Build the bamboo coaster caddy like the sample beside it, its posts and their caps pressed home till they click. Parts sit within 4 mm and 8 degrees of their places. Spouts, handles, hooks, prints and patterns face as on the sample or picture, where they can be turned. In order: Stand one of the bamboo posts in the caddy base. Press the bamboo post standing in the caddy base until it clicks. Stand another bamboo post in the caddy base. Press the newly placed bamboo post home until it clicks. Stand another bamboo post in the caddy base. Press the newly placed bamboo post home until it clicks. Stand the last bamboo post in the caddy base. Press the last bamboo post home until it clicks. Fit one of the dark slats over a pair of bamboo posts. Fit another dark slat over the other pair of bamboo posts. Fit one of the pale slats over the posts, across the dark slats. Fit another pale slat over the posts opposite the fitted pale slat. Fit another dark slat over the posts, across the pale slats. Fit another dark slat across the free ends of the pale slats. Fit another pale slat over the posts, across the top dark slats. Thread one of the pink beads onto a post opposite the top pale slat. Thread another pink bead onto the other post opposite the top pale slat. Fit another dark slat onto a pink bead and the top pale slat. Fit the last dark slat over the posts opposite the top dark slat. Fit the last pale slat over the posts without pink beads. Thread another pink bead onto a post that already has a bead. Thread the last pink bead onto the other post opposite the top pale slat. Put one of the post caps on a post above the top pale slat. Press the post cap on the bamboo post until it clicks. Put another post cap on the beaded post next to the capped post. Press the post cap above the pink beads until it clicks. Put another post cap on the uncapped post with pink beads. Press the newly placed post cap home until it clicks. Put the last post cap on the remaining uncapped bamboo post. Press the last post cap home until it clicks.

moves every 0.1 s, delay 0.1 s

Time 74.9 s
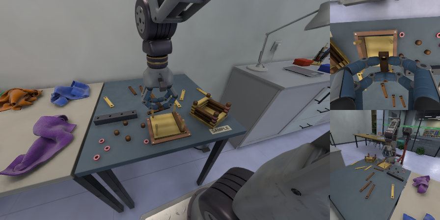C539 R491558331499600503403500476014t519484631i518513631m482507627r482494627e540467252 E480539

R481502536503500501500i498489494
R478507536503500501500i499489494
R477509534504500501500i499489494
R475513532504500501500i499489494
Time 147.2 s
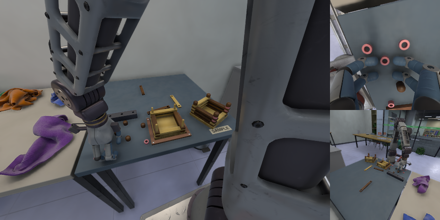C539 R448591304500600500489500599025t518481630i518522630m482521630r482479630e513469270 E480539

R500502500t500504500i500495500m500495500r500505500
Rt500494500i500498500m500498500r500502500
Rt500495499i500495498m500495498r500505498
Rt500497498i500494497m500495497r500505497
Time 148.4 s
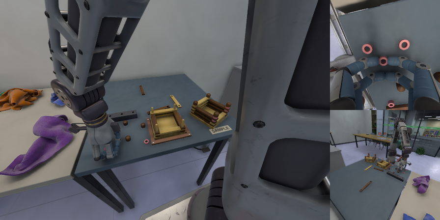C539 R448589304500600500488500599014t518482630i518512630m482507628r482493628e515469269 E480539

R512476505500491500500
R525473511500485500500
R536475515500482500500
R541480517500481499500
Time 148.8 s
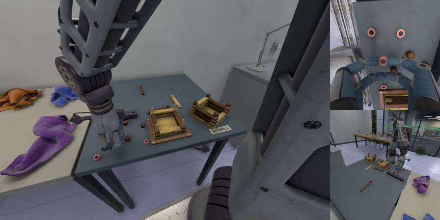C539 R456580307499600499472500596014t518482631i518512630m482507629r482494629e523467266 E480539

R543483517500481499500
R543483518500481500500
R543483518501481500500
R543483518501481499500
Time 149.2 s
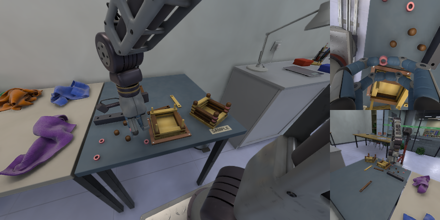C539 R474572315499600499446500584014t518482631i518512630m482507629r482494629e535466259 E480539

R541484517500482499500
R537487516500484499500
R527494512501487499500
R514504506501491499500
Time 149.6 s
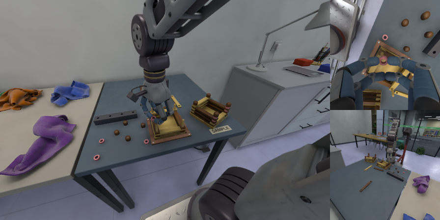C539 R491566322499600499426499568014t518482631i518512630m482507629r482494629e541467251 E480539

R505509502500495499500
hold
hold
hold
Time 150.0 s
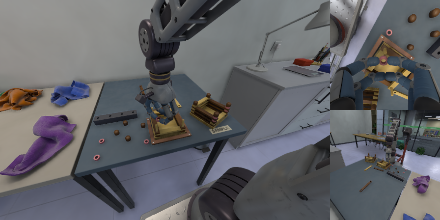C539 R493568323500600500422500563014t518482631i518512630m482507629r482494629e541467251 E480539

hold
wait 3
R496506498
R493512496
R495512497
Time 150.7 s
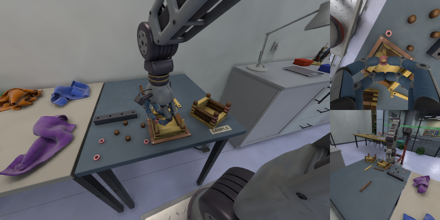C539 R492570322500600500422500563014t518482631i518512630m482507629r482494629e540467251 E480539

R499509499
R500508500
R500508500
R500506500
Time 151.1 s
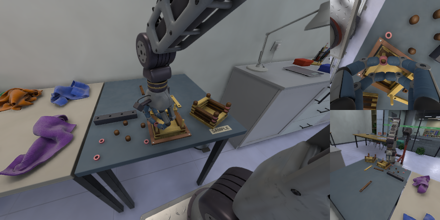C539 R491574322500600500422500563014t518482631i518512630m482507629r482494629e539466253 E480539

hold
hold
hold
R500507500t500503498i500496498m500499499r500501499
R500513500t500500499i500499500m500499500r500501500
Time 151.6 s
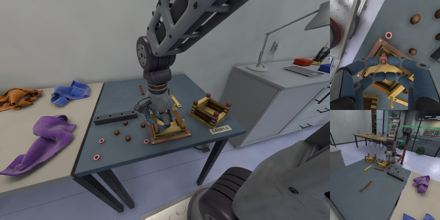C539 R492575322500600500422500563014t518482631i518512630m482507629r482494629e539466254 E480539

R500514500t500499500i500501500m500501500r500499500
R500511500t500499500
R500508500t500499500i500501500m500502500r500498500
R500504500t500499500i500501500
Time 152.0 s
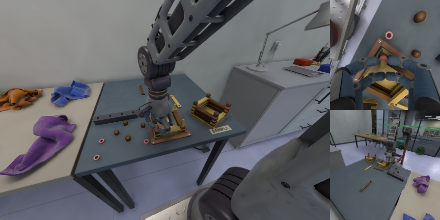C539 R492581322500600500422500563017t518481631i518514631m482508629r482493629e537466257 E480539

Rt500495500i500505500m500505500r500495500
Rt500493500i500509500m500512501r500487501
Rt500495500m500512501
Rt500499500i500505500r500490501
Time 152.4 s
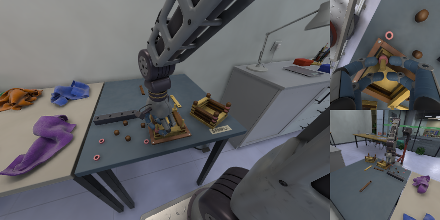C539 R492581322500600500422500563025t518477631i518518631m482512629r482488629e536466257 E480539

Rt500502500m500505501
Rt500503500
hold
R500499500t500498500i500503500m500504500r500496500
R500496500t500494500i500507500m500507500r500493500
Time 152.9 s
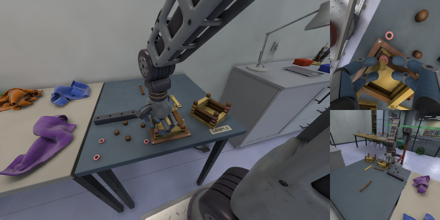C539 R492581322500600500422500563029t518477631i518522631m482522630r482478630e537466257 E480539

R500490500t500493500i500508500m500508500r500492500
R499483500t500495500
R497474500
R491468499500501500500
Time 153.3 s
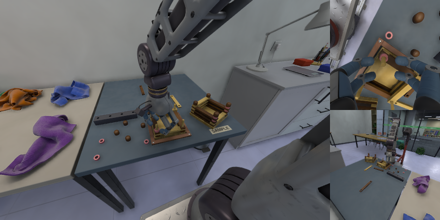C539 R491577322500600500422500563043t518471631i518529631m482529630r482471630e538466255 E480539

R477479497500502500500
R463495495500503500500
R456508494500503500500
R454515494500503500500
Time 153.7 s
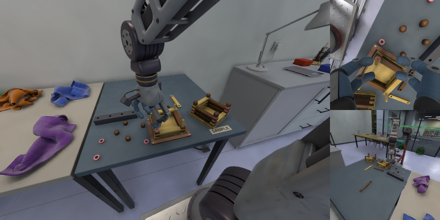C539 R482569320500600500424500565045t518470631i518531631m482530630r482470630e538466255 E480539

R453519495500503500500
R454519494499503501500
R454518494500503501500
R454518494500503501500
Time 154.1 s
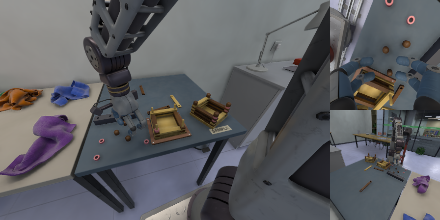C539 R462576318500600500427501568045t518470631i518531631m482530630r482470630e526467266 E480539

R456518494500503501500
R460516495500503501500
R470511497
R481507498
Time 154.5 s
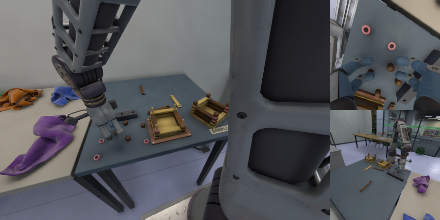C539 R443583315500600500430500572045t518470631i518531631m482530630r482470630e511470273 E480539

R491503499500501501500
hold
hold
hold
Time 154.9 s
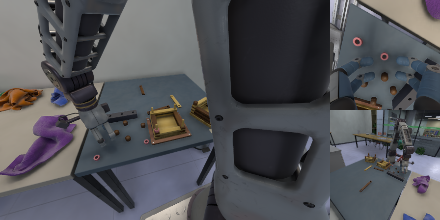C539 R438585315500600500431500573045t518470631i518531631m482530631r482470630e507472275 E480539

hold
hold
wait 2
R500509500t500504500i500498500m500498500r500502500
R501516500t500508500i500494500m500495500r500505500
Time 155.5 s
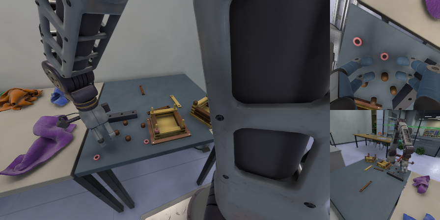C539 R438585315499600500431499573045t518470631i518531631m482530631r482470630e507472275 E480539

R501516500t500510500i500491500m500492500r500508500
R500511500t500511500i500489500m500489500r500511500
R500506500i500488500m500488500r500512500
R500502500t500505500i500495500m500495500r500505500
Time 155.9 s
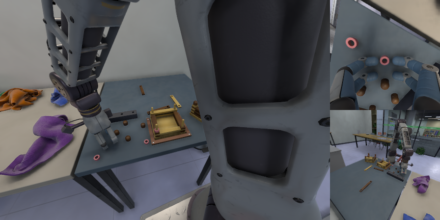C539 R438591315499600500431500573024t518482631i518521631m482521630r482478630e504473277 E480539

R500502500t500503500i500495500m500495500r500505500
Rt500494499i500498499m500498499r500501499
Rt500495499i500495498m500495498r500505498
Rt500497499i500494497m500495498r500505498
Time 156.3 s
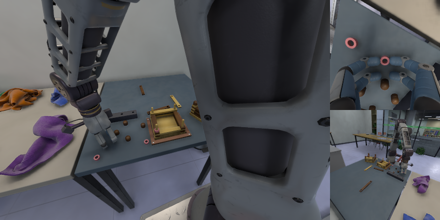C539 R438591315499600500431499573018t518482630i518516630m482516630r482484630e504473277 E480539

Rt500503499i500492498m500493498r500507498
hold
R500500500t500504500m500496499r500504499
R500497500t500505500i500495499m500497500r500503500
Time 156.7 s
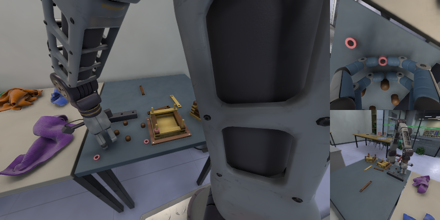C539 R438592315499600500431500573015t518481629i518512629m482509628r482491628e504473277 E480539

R500493500t500505499i500494498r500503500
R500485500t500506498i500493497m500497500r500503500
R502478500i500492497
R512470502
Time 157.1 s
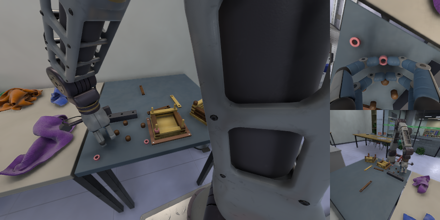C539 R438587315499600500431500573014t518482630i518512630m482507628r482493628e506472276 E480539

R524466505
R538473506
R547484508
R550490509
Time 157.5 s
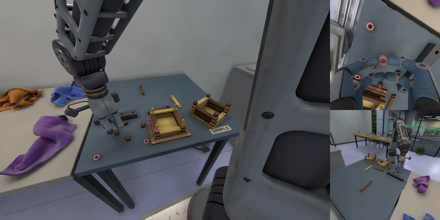C539 R451575317499600500431499573014t518482631i518512631m482507628r482493628e518469270 E480539

R551492509
R551493508
R551493508
R551492509
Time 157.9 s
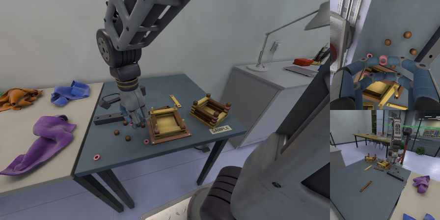C539 R473571321499600500431499573014t518482631i518512631m482507628r482493628e532466262 E480539

R551492509
R551492509
R551492509
R552493509
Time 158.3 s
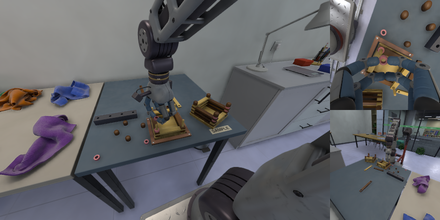C539 R495568325498600500431499573014t518482631i518512631m482507628r482493628e540467252 E480539

R551493509
R545494508
R538497507
R524504504
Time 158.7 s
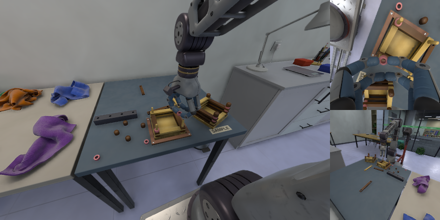C539 R515565328498600500431499573014t518482631i518512631m482507628r482493628e540467244 E480539

R510510502
R502508501
R500503501500500499500
hold
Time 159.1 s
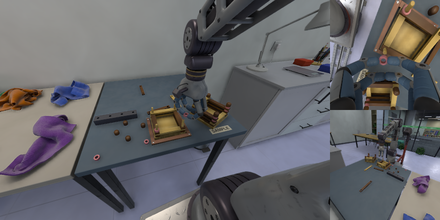C539 R520568329499600500431499573014t518482631i518512631m482507628r482493628e539467244 E480539

hold
hold
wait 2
R496506499
R493512498
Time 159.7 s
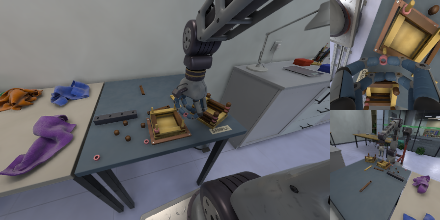C539 R519569329500600500431500573014t518482631i518512631m482507628r482493628e539467245 E480539

R495512498
R499509499
R500509499
R500509500
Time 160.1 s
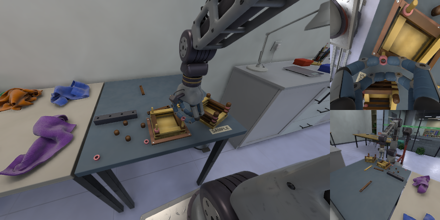C539 R518573328500600500431500573014t518482631i518512631m482507628r482493628e539467247 E480539

R500505500
hold
R500500500
hold
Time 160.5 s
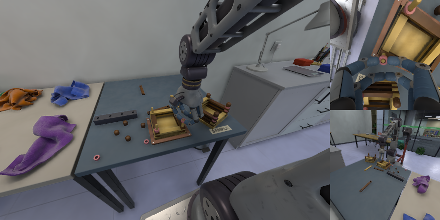C539 R518575328500600500431500573014t518482631i518512631m482507628r482493628e539467248 E480539

R500501500t500504498i500494496m500499499
R500507500t500501500i500498499m500499500r500501500
R500513500t500499500i500501500m500501500r500499500
R500514500
R500512500i500501500m500501500r500499500
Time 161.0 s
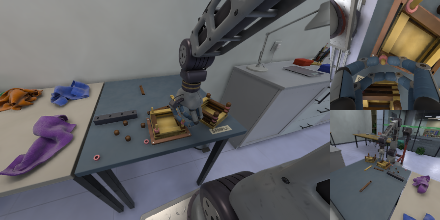C539 R518578328500600500431500573015t518481631i518513631m482507629r482493629e538467250 E480539

R500507500t500499500i500501500m500502500r500498500
R500503500t500497500i500503500m500503500r500497500
Rt500493500i500508500m500509501r500490501
R500501500m500512501r500488501
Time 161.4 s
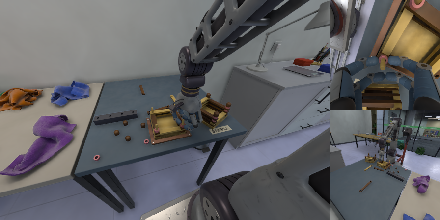C539 R518581328500600500431500573020t518479631i518515631m482509629r482490629e538466252 E480539

Rt500496500i500507500r500490502
Rt500501500i500504500m500507501r500494501
Rt500503500i500503500r500497501
Rt500503500
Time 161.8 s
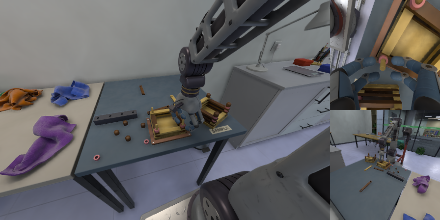C539 R518581328500600500431500573031t518474631i518521630m482520630r482480630e538466252 E480539

R500499500t500506499i500499500m500499500r500501500
R500493500t500507500i500496500m500495500r500505500
R500486500i500495500
R500477500i500495500m500496500r500505500
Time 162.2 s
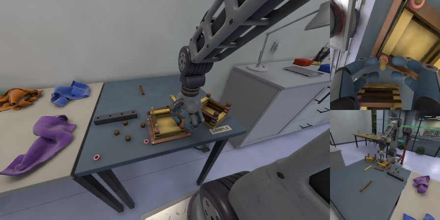C539 R518580328500600500431500573025t518481630i518521630m482520630r482480630e538466251 E480539

R500472501500499500500t500502500i500495500m500495500r500505500
R498470504500493500500t500502500i500495500r500505500
R496473509500486500500t500503500i500495500m500496500r500505500
R493482517500483500500t500503500i500495500m500495500r500505500
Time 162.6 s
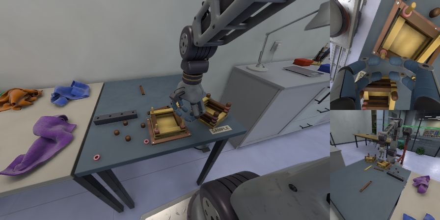C539 R518569329499600500428499570015t518484631i518515630m482514630r482486630e539467245 E480539

R490492525499482500500t500504500i500495500r500505500
R489501528499482500500t500504500i500495500m500495500r500505500
R489505528500482500500t500504500i500495500m500495500r500505500
R489507528501481500500t500504500i500495500m500495500r500504500
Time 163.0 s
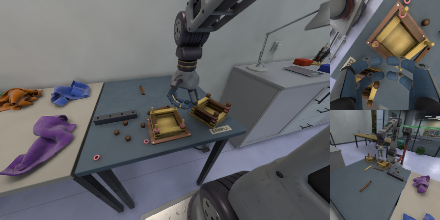C539 R513565340499600499411500545004t518489631i518509630m482509630r482492631e536466257 E480539

R489507528501481500500t500504500i500496500m500496500r500503500
R489507528500482500500t500505500i500497500
R488507528500482500500t500501498i500498498m500497498r500504498
R488508527500482500500t500502498i500496497m500495497r500506497
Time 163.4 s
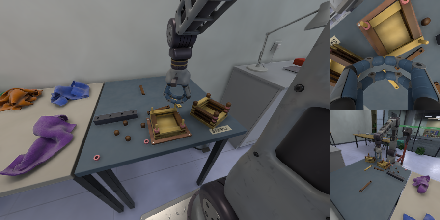C539 R509567351500600500402500522000t518493631i518506631m482507631r482494631e533467268 E480539

R489508527501482500500t500502498i500495497
R489508528501481500500m500495498
R489507528500481500500i500496499
R489509527500482500500
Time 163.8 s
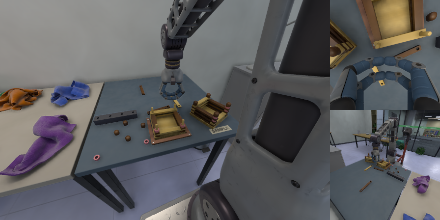C539 R504571363500600500400500494000t518493631i518505630m482506631r482494631e529469281 E480539

R490511525500482501500m500496498r500504498
R492517520500482501500
R494523514501483500500
R497522507501488500500t500502498i500497498
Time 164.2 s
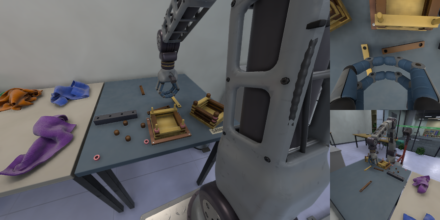C539 R500576373499600499406499467000t518493631i518505631m482506631r482494631e526473292 E480539

R499518502500493500500
R500510500m500497497r500503497
hold
Rt500501499m500497498
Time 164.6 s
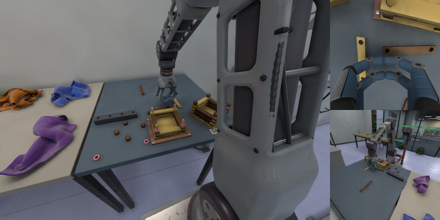C539 R499584375500600499411500455000t518493630i518505630m482506631r482494631e524475297 E480539

Rr500503498
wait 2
Ri500498499
hold
Rm500498499
hold
R501501499
R503506495r500502499
R505512492
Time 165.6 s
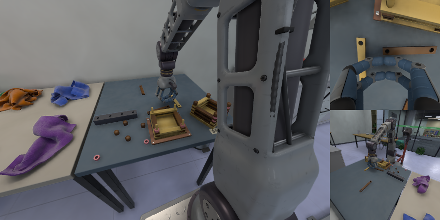C539 R499584375500600500411500455000t518492630i518505630m482507630r482494630e524474297 E480539

R503513494
R501511497m500498498r500502498
R500507499
R500504501
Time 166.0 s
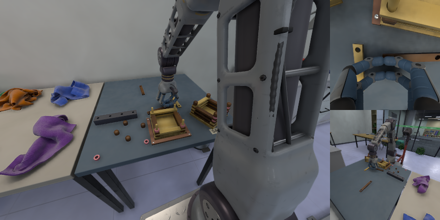C539 R500589372500600500411500455000t518492630i518505630m482507630r482494630e524475297 E480539

R500502504m500498499
R501502508t500503498i500495497m500495497r500506497
R501502513t500504498m500494497
R501501517i500494497m500493497r500507497
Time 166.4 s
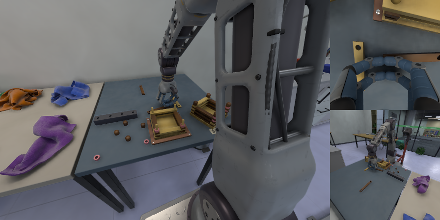C539 R501589375500600499411500455000t518493629i518505629m482507629r482494630e524475299 E480539

R501501515t500504499
R500501511
R500499506r500507497
R500496502m500493497
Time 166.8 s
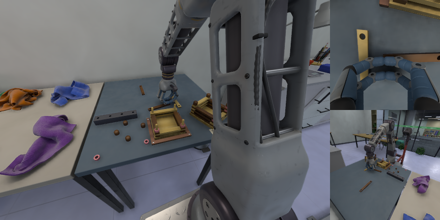C539 R501589380500600499411500455000t518493630i518505630m482506630r482495630e523477303 E480539

R500492500m500494497r500506497
R500489500i500494497m500492497r500507496
R500493500t500504498r500508496
R500497500
